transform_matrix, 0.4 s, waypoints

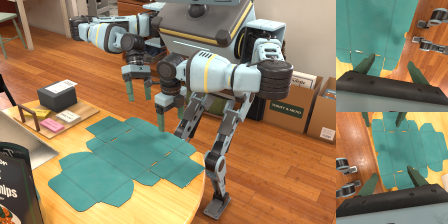R 429 -59 121, 34 42 -84, 94 -6 34, 82. L 456 109 93, -1 1 -100, -100 7 2, 90. Base. Camera 1184 651 690, -68 -52 -52, -61 80 0
right matrix: -0.090 0.938 0.335 0.429 0.905 -0.064 0.422 -0.059 0.417 0.341 -0.843 0.121; gripper: 0.082
left matrix: -0.069 -0.997 -0.015 0.456 -0.998 0.069 0.005 0.109 -0.004 0.015 -1.000 0.093; gripper: 0.090
base: 0.000 0.000 0.000

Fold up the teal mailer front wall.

right matrix: -0.092 0.936 0.339 0.429 0.903 -0.065 0.425 -0.059 0.420 0.345 -0.839 0.102; gripper: 0.041
left matrix: -0.069 -0.997 -0.014 0.456 -0.998 0.069 0.005 0.108 -0.004 0.015 -1.000 0.065
